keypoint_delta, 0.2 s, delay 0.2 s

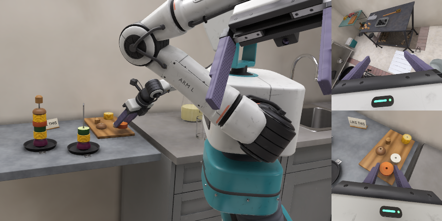R -170 438 1446, -53 72 44, 64 0 77, 51. L 124 70 401, -26 66 -71, -76 31 57, 128. Base. Camera 494, 1 25 97, 100 -6 0

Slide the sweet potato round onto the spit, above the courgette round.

R472426453499501489484500489 L500500499 B500500500
